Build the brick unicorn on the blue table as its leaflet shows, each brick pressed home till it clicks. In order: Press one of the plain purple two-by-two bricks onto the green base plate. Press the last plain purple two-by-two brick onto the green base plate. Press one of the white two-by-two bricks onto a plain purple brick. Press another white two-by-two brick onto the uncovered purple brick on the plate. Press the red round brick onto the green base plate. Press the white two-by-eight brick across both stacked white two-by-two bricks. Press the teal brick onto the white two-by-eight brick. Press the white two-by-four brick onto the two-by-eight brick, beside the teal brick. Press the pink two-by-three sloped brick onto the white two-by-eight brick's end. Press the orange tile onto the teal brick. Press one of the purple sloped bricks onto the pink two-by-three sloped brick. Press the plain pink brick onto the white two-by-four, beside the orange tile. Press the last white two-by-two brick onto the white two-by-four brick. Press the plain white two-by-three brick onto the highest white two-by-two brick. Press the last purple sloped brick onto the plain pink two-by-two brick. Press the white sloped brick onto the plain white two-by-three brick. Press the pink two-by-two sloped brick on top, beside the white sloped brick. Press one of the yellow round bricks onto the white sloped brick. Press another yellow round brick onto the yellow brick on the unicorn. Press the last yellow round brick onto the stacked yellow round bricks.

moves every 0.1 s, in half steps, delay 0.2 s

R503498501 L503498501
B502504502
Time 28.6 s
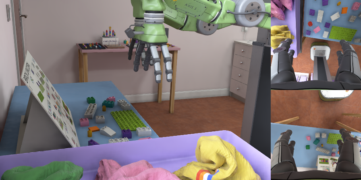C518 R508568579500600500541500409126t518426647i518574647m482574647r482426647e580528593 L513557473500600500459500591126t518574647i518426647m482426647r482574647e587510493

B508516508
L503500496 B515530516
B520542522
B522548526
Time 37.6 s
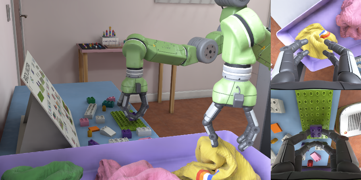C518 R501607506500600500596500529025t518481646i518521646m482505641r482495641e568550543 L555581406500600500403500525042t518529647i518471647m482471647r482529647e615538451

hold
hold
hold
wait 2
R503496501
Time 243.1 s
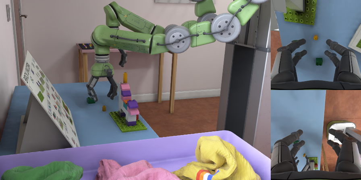C518 R475581614500600500595500531071t518457646i518544647m482543647r482457647e549543611 L468604552500600500409500458055t519535646i518465646m482465646r482535646e543538533

L502500499
hold
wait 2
L504510500t500495500i500505500m500505500r500495500e498516501
L505522502
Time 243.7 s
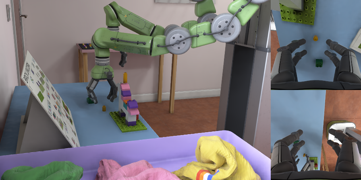C518 R475581614500600500595500531071t518457646i518544647m482543647r482457647e548543611 L468606552500600500409500458055t519535646i518465646m482465646r482535646e543539533

L504530503t500495500i500505500m500505500r500495500
L501526502t500496500i500505500m500504500r500496500
L504522498t500493499i500511498m500511498r500489498
L504512498t500498500i500502500m500502500r500498500
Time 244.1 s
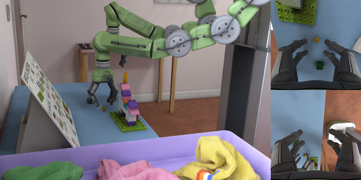C518 R475581614500600500595500530071t518457646i518544647m482543647r482457647e548543611 L468610552500600500409500458045t519531647i518469647m482469647r482531646e543542533

L504504498500500500500
hold
L502498499
hold
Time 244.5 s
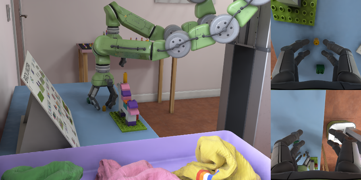C518 R475581614500600500595500531071t518457646i518544647m482543647r482457647e548543611 L468613552500600500409500458037t519527646i518474646m482474646r482526646e543543533

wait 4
Lt500495500i500505500m500505500r500495500
L502498499t500489500i500511500m500511500r500489500
Lt500488500i500512500m500512500r500488500
Lt500489500i500512500m500512500r500488500
Lt500496498i500506498m500506498r500494498
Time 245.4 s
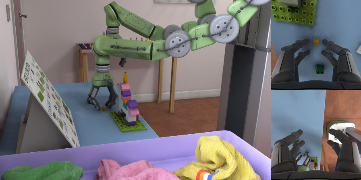C518 R475581614500600500595500531071t518457646i518544647m482543647r482457647e548543611 L468613552500600500409500458029t519522647i518477647m482477647r482523646e543543533

L502496499t500487494i500519492m500518492r500482492
L502484499t500478489i500531483m500529484r500472484
L502468499t500473485i500537477m500532479r500468479
L504444498500498500500i500537476
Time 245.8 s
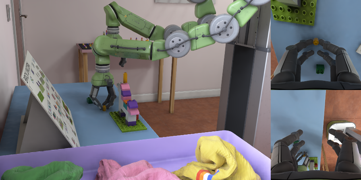C518 R475581614500600500595500531071t518457646i518544647m482543647r482457647e548543611 L468613552500600500409500458011t519513646i518486646m482491644r482509644e543543533

L507420496500496500500t500473485i500538476m500528481r500471481
L511404492500488500500t500474485
L520398487500478500500m500528482r500472482
L527398479499468498500
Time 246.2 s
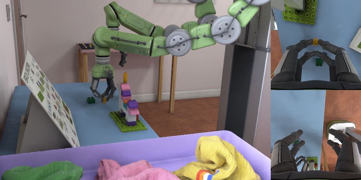C518 R475581614500600500595500531071t518457646i518544647m482543647r482457647e548543611 L468602552499600500410499457008t519511645i518487645m482495642r482505642e544541533

L533402473499460498500t499475486i500537477m500527482r500473482
L538410469501452497500
L543420466501444497500t500476487i500536478m500526483r500474483
L547430461499438498500
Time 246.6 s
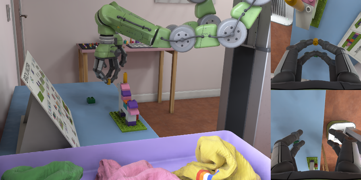C518 R475581614500600500595500531071t518457646i518544647m482543647r482457647e548543611 L473581548499600500421499438008t519511645i518487645m482495642r482505642e547537531

L549440460499436498500
L547456464501442497500
L538476469501452497500
L526496477499468498500
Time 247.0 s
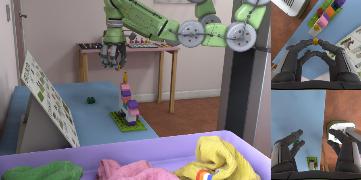C518 R475581614500600500595500531071t518457646i518544647m482543647r482457647e548543611 L482566540499600500454499411009t519511645i518487645m482495642r482505642e554531527

L516512487499482498500t500479489i500533482m500523487r500477487
L507516496499492498500t500485494i500524489m500515493r500485493
L504514498t500490496i500517493m500508497r500493497
hold
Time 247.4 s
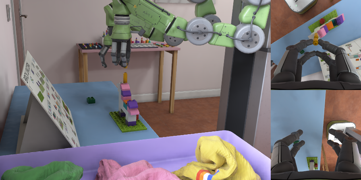C518 R475581614500600500595500531071t518457646i518544647m482543647r482457647e548543611 L488564536499600500478500402009t519511645i518487646m482495642r482505642e559530524

Li500516494m500507497
Lt500490496i500515494r500493497
hold
Li500515494m500506497r500494497
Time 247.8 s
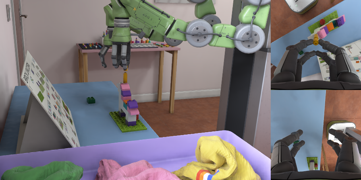C518 R475581614500600500595500531071t518457646i518544647m482543647r482457647e548543611 L488566536500600500480500402010t519512646i518486646m482494643r482506643e559531524

Lt500491496
Li500514494
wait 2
L502502499
L501504497
L501506497e497500499
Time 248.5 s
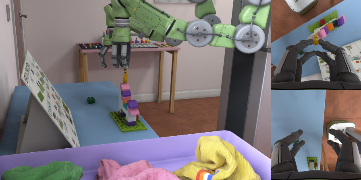C518 R475581614500600500595500531071t518457646i518544647m482543647r482457647e548543611 L488566536500600500479500402010t519513646i518486646m482494643r482506643e559531524

L501506497e498498501
L502506499e500498500
L502506499e500500500
L504504500e500500500
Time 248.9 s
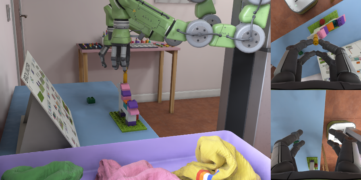C518 R475581614500600500595500531071t518457646i518544647m482543647r482457647e548543611 L488567535500600500479500402010t519513646i518486646m482494643r482506643e559531524

L504506500e502500499
Lt500488495i500517493m500509496r500490496
L504506498t500485493i500520490m500513493r500487493
Lt500482492i500524489m500516491r500484491
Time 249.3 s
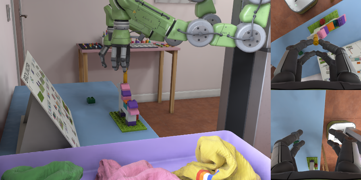C518 R475581614500600500595500531071t518457646i518544647m482543647r482457647e548543611 L488568535500600500479500402010t519513646i518487646m482494643r482506643e560531524

Lt500481490i500527486m500519489r500481489
Lt500478489i500530484m500522487r500478487
Lt499477488i500531483m500523486r500477486
Li500532482m500524485r500476485
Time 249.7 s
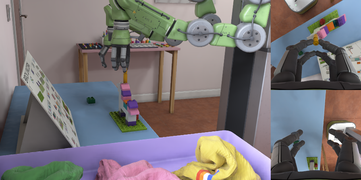C518 R475581614500600500595500531071t518457646i518544647m482543647r482457647e548543611 L488568535500600500479500402009t519512646i518487645m482495643r482505643e560531524

L504500500r500477486
L503492501
L503492501t500480490i500528486m500520489r500480489
L504492498t501481491i500527487m500518490r500482490
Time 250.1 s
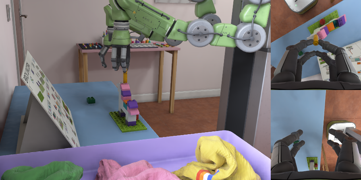C518 R475581614500600500595500531071t518457646i518544647m482543647r482457647e548543611 L488568535500600500479500402009t518512646i518487645m482495643r482505643e560531524

L504498498
L504502498
L502504499t500487494i500519492m500510495r500490495
L502506499t499491496i500513495m500505498r500495498
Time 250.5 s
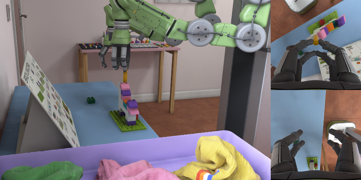C518 R475581614500600500595500531071t518457646i518544647m482543647r482457647e548543611 L488568535500600500479500402009t519512646i518487646m482495643r482505643e560530524

hold
Lt500490496i500515494m500507497r500493497
Lt500487495i500519492m500511495r500489495
Lt500485493i500522490m500514493r500486493
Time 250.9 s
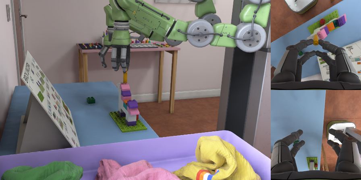C518 R475581614500600500595500531071t518457646i518544647m482543647r482457647e548543611 L488568535500600500479500402010t518513646i518486646m482494644r482506643e560531524

Lt500483492i500524488m500516491r500484491
Lt500481491i500526487m500518490r500482490
L504502500t500480489i500528485m500520488r500480488
L504506500
L504508500t500480490r500481489
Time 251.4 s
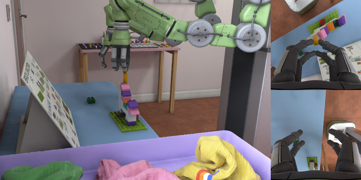C518 R475581614500600500595500531071t518457646i518544647m482543647r482457647e548543611 L488568535500600500479500402009t518512646i518487646m482495643r482505643e560531524

Li500529484m500520488r500480488
Lt500479489i500531483m500522487r500479487
Lr500478487
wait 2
Lt500489495i500517493m500512494r500488494
Re498502501 L502502499t500501500i500501500m500501500r500499500e502492499
Re498504501 L502500499i500499500m500499500r500501500e504488498
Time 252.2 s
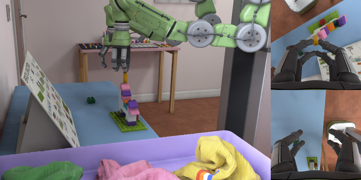C518 R475581614500600500595500531071t518457646i518544647m482543647r482457647e548543611 L488569535500600500479500402009t519512645i518487646m482495643r482505643e560532524

Re498504501 L504498498t500501500i500499500m500499500r500501500e502492499
Lt500501500i500498500m500499500r500501500
L502494499t500502500i500498500m500498500r500502500
L502480499t500509500i500491500m500488501r500512501
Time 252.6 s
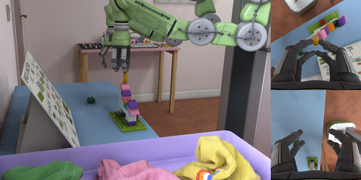C518 R475581614500600500595500530071t518457646i518544647m482543647r482457647e548544611 L488569535500600500479500402013t519514646i518484646m482493644r482507644e561530524

L503466496t500514500i500486500m500481502r500519502
L507456478t500518500i500483500m500477502r500523502
L512454455t500512501m500483502r500518502
L518464423t500507501m500490501
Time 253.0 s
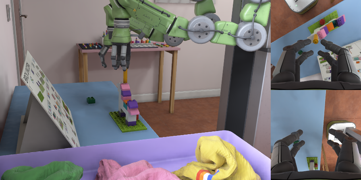C518 R475581614500600500595500531071t518457646i518544647m482543647r482457647e548544611 L488565535500600500479500402030t519523646i518476646m482482645r482517645e560527524

L523476397m500495500
L526486387t500501500
L526492387e511504460
L524500388e506512460
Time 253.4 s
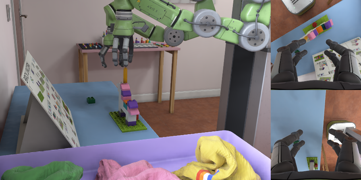C518 R475581614500600500595500531071t518457646i518544647m482543647r482457647e548544611 L491558520499600500479500402054t519535647i518465646m482466647r482534647e564521518

L523506386e506506460
L524510388e506502460
L525516389e504508460
Re500494500 L523524395e500514462
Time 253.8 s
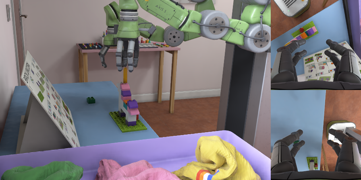C518 R475581614500600500595500531071t518457646i518544647m482543647r482457647e548544611 L495557496500600501479500402055t519535647i518465646m482465646r482535647e566522509

Re500492500 L521528407e499522464
L516530433
L512532459
L506522481
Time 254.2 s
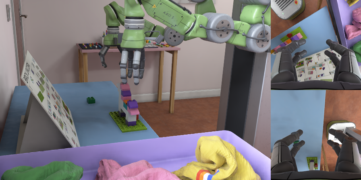C518 R475581614500600500595500531071t518457646i518544647m482543647r482457647e548543611 L499562473500600501479501402055t519536647i518465646m482465646r482535647e567525501

L503516494
hold
hold
hold
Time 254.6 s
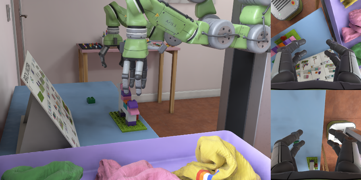C518 R475581614500600500595500531071t518457646i518544647m482543647r482457647e548543611 L501568467500600500479500402055t519536647i518465646m482465646r482535647e567529499

hold
hold
hold
L501500502
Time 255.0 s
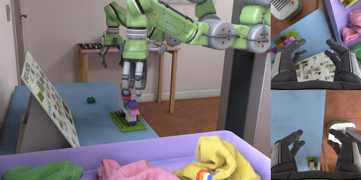C518 R475581614500600500595500531071t518457646i518544647m482543647r482457647e548543611 L501568467500600500479500402055t519536647i518465646m482465646r482535647e567529499

hold
hold
L503498501
hold
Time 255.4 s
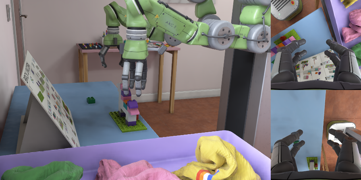C518 R475581614500600500595500531071t518457646i518544647m482543647r482457647e548543611 L501568468500600500479500402055t519536647i518465646m482465646r482535647e567529499

done
